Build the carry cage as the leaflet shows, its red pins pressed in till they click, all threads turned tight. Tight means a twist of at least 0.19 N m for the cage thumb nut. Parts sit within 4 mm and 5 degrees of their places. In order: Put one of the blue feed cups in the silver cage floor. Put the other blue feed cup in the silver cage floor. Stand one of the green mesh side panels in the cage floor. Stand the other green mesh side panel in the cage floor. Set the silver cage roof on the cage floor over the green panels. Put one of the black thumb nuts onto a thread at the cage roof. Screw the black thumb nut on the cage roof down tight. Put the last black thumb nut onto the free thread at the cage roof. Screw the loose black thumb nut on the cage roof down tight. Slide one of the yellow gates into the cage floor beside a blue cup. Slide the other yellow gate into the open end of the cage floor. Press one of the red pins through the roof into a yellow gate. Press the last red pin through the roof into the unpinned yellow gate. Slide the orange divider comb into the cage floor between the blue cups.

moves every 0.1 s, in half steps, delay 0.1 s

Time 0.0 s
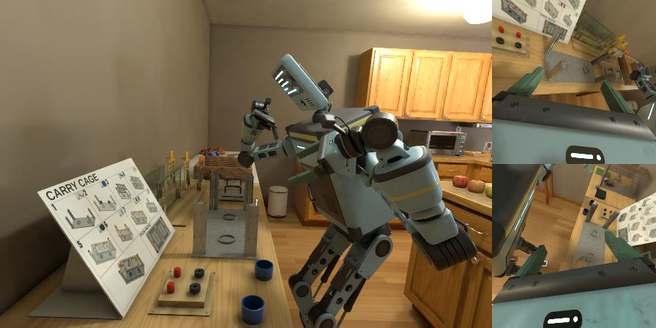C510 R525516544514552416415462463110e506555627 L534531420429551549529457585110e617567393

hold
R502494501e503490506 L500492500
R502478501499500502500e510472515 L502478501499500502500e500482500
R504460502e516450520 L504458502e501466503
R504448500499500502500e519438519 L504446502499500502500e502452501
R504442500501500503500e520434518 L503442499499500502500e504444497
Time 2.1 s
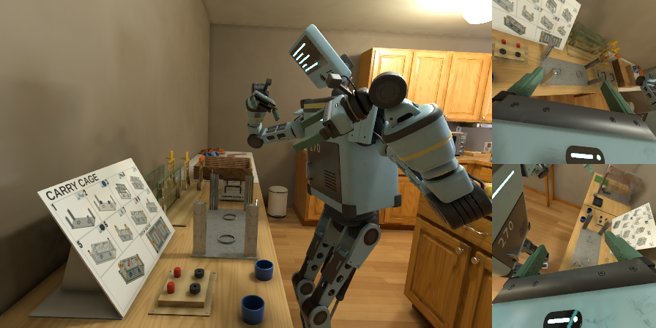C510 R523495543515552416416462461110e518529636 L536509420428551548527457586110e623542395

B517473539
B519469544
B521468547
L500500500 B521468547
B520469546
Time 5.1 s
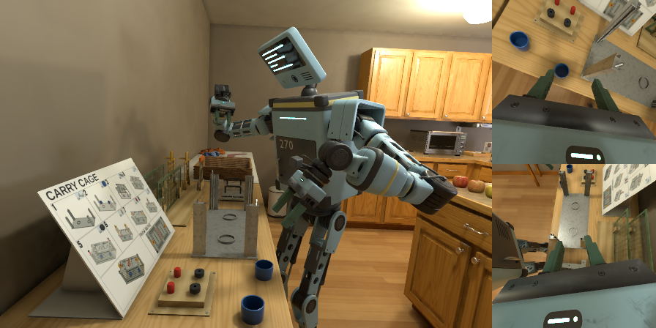C510 R476511550512573433403493476040e469523645 L525567417441581498481489597072e631546429

R460528519515534494500 L470594484487494482500
R463530518513534493500 L478570490490496485500
R462526520512534495500 L487540495493498492500
R463526521512534495500 L495518497
R463528521510534494500
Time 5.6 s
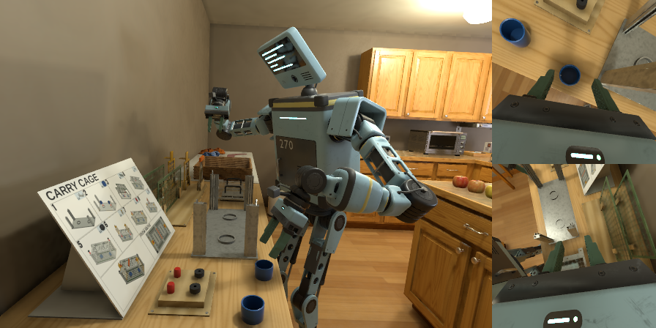C510 R466518555498580440400500503040e471521650 L519586414452587488476500597072e621553431

R462528520509534496500
R460528519508536498500
R462526520508536498500
R462526520508536498500
R462526520505536498500
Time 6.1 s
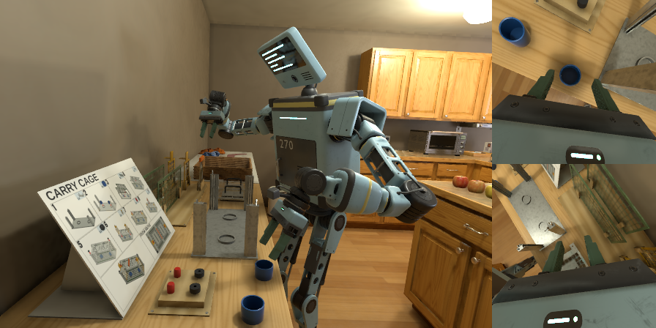C510 R455526561482586452408502539040e473520653 L519587414452587488476500597072e621554431

R463528521504536500500
R462528523504536500500
R461526522504536500500
R462526520502536501500
R462526520501536503500
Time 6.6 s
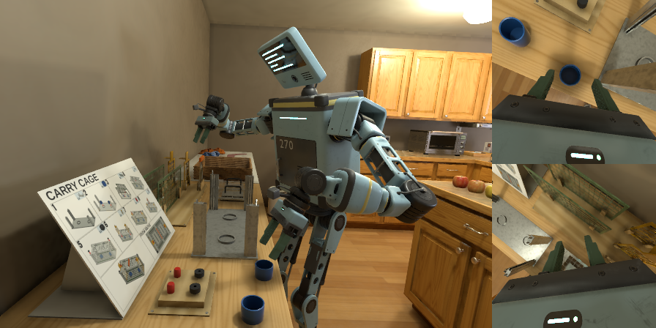C510 R444533567468587464426501567040e475520655 L519587414452587488476500597072e621554431

R463524521501534503500
R467522518501532503500
R476516514501524503500
R486510508501514503500
R494504503
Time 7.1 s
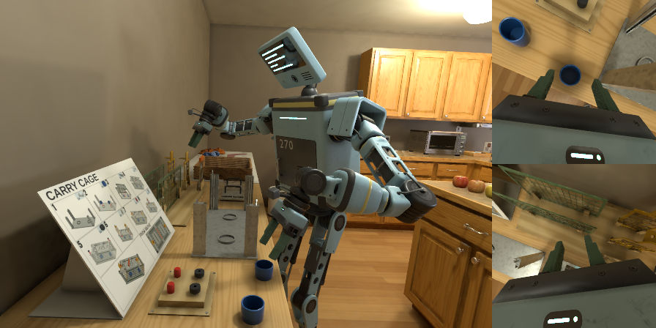C510 R436539571458587474447499585040e475521655 L519587414452587488476500597072e621554431

R497502501500502500500
R500500500
hold
hold
hold
L497510496
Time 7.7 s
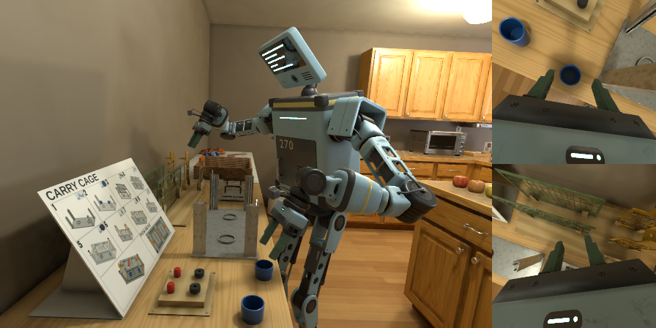C510 R435539572457587475449499586040e475522655 L519587414452587488476500597072e621554431

L496520495499498497500
L492534493
L491542491
L492542493
L495536497
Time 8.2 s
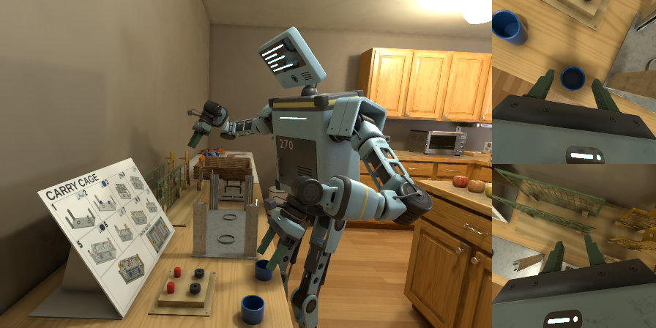C510 R435539572457587475449499586040e475522655 L518594412453587487475501597072e619556432

L496526498
L498516499
hold
L499504502
hold
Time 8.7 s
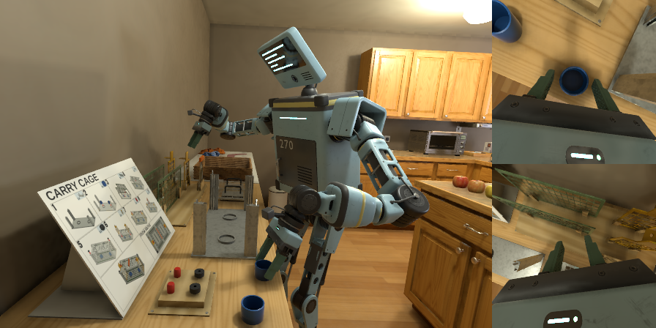C510 R436539571457587475449499586040e475522655 L517599412453587487475501597072e618558434

L500500500
hold
hold
L500500500500500500494
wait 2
L500500500500500500494
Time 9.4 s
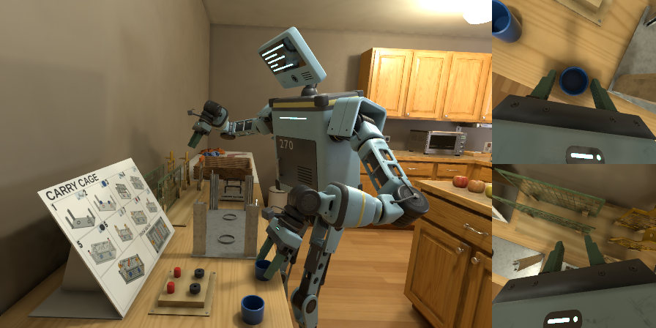C510 R436539572457587475449499586040e475522655 L517599412453587487475501597066e618558434

hold
L500500500500500500494
hold
L500500500500500500494
hold
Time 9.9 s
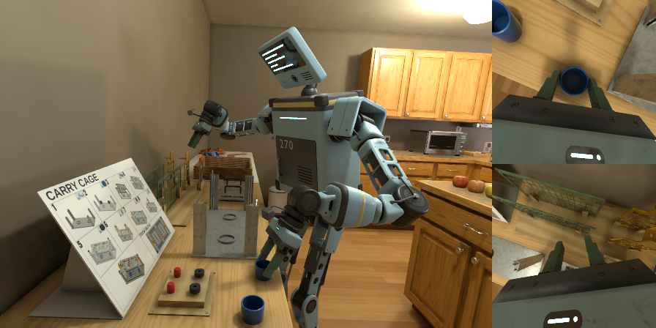C510 R436539572457587475449499586040e475522655 L517599412453587487475501597049e618558434

L500500500500500500494
hold
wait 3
L499488502
L499470502
L497442505
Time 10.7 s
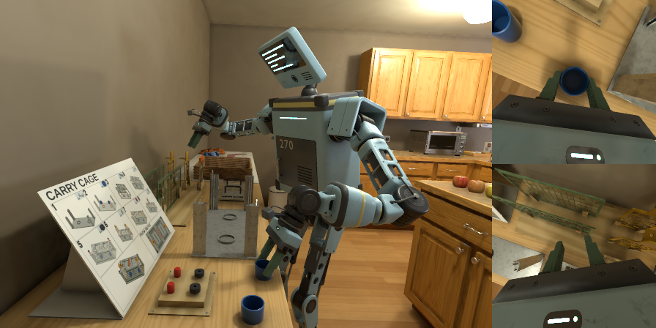C510 R436539571457587475449499586040e475522655 L517599412453587487475501597049e618558434

L496416511501502498500
L494398515
L494392519500504500500
L494390519500504500500e470476477
L493388521500504500500
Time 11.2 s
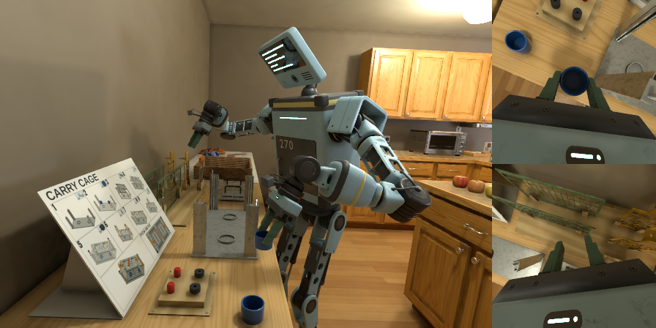C510 R435539572457587475449499586040e475522655 L516576415453588488477501597049e615552428

L490396526501504498500
L489402533500506500500
L486428547501508498500
L481452560501510498500e455480491
L476476573500512500500e460484494
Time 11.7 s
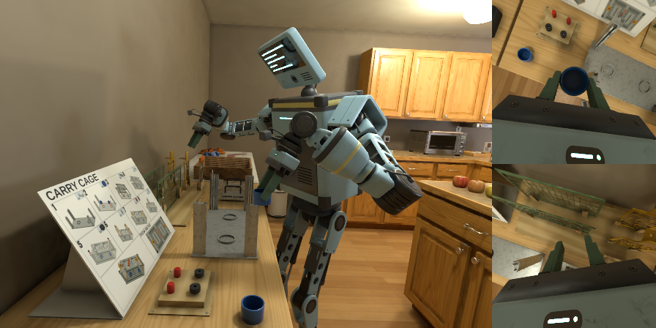C510 R436539572457587475449499586040e475522655 L513550424453588490482501598049e603545423

L474494581500512500500e466486495
L473510590503514499500e463494500
L471518594502516501500e456508510
L471538594500516500500e456528522
L472554592500514500500
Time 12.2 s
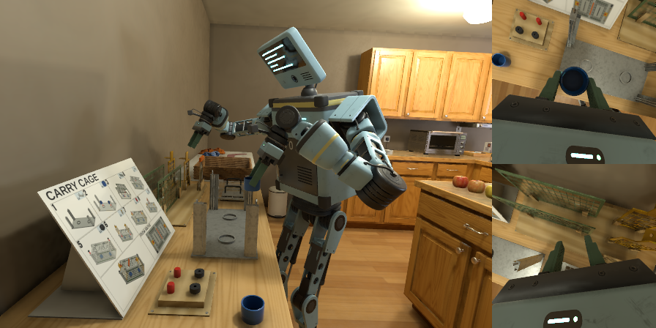C510 R436539571457587475449499586040e475522655 L506549446453588496494501600049e592543423

L472560592502514501500
L473564590502514501500
L474562589502514501500
L473562590500514500500
L474562589500514500500
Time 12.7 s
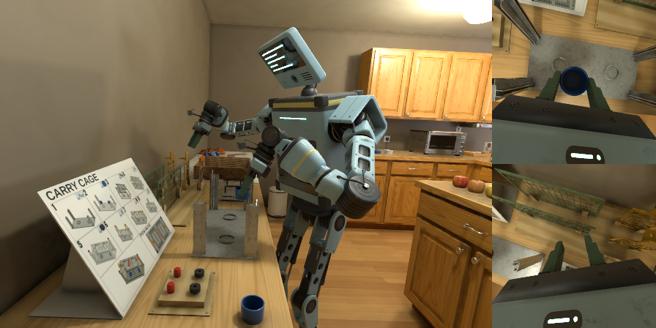C510 R436539571457587475449499586040e475522655 L500564468453588502506500600049e581553432

L474562589502514501500
L474562589501514503500
L474562589501514503500
L475560587502514501500
L477554579501512503500
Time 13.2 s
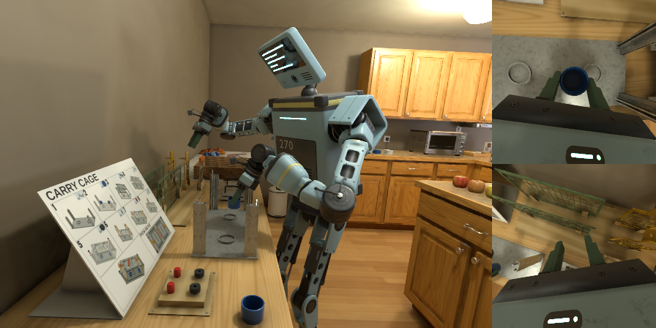C510 R436539571457587475449499586040e475522655 L492581492453588509519500598049e573563445

L483540559499510502500
L490524535500506500500
L494510515
hold
hold
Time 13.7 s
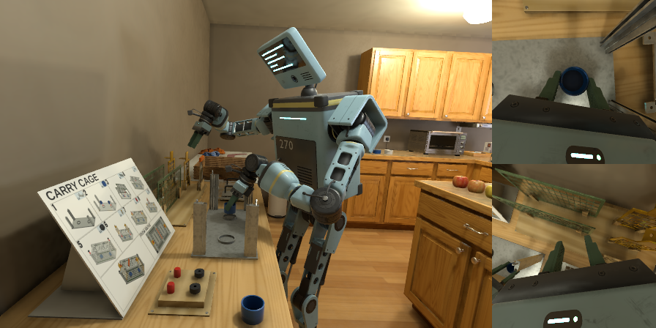C510 R435539572457587475449499586040e475522655 L488592508454588513527500596049e568567453

hold
L501502498
L501506498
L500512500
L500516500
L500516500
